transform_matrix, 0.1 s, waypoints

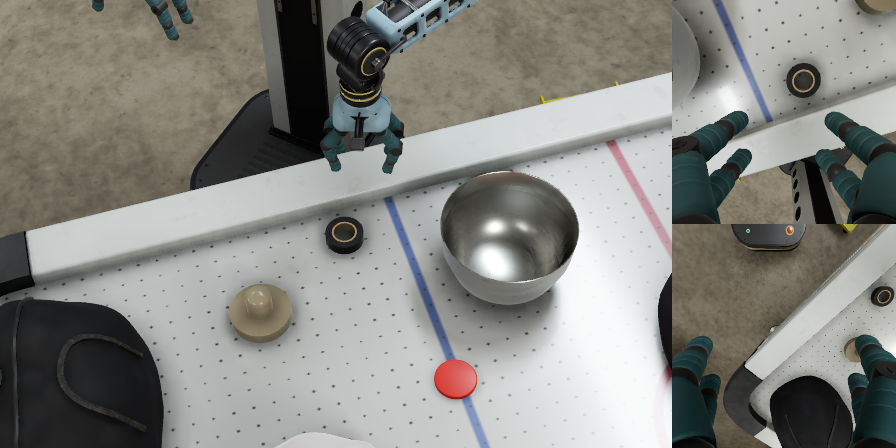R 462 87 1155, 0 0 -100, 0 100 0, 112, tips 19 -66 131, 19 66 131, -19 66 131, -19 -66 131. L 411 418 951, 3 2 -100, 41 -91 0, 61, tips 19 41 132, 19 -37 132, -19 -37 132, -19 37 132. Camera 1348 971 2264, -49 -32 -81, -49 87 -5
right matrix: -1.000 0.001 -0.001 0.462 0.001 1.000 -0.002 0.087 0.001 -0.002 -1.000 1.155; gripper: 0.112; thumb: 0.019 -0.066 0.131; index: 0.019 0.066 0.131; middle: -0.019 0.066 0.131; ring: -0.019 -0.066 0.131
left matrix: 0.911 0.412 0.027 0.411 0.411 -0.911 0.017 0.418 0.032 -0.004 -0.999 0.951; gripper: 0.061; thumb: 0.019 0.041 0.132; index: 0.019 -0.037 0.132; middle: -0.019 -0.037 0.132; ring: -0.019 0.037 0.132

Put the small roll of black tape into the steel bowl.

right matrix: -1.000 0.001 -0.001 0.463 0.001 1.000 -0.001 0.086 0.001 -0.001 -1.000 1.155
left matrix: 0.825 0.564 0.042 0.445 0.563 -0.826 0.035 0.397 0.055 -0.005 -0.998 0.846; gripper: 0.080; thumb: 0.019 0.048 0.131; index: 0.019 -0.048 0.131; middle: -0.019 -0.048 0.131; ring: -0.019 0.048 0.131
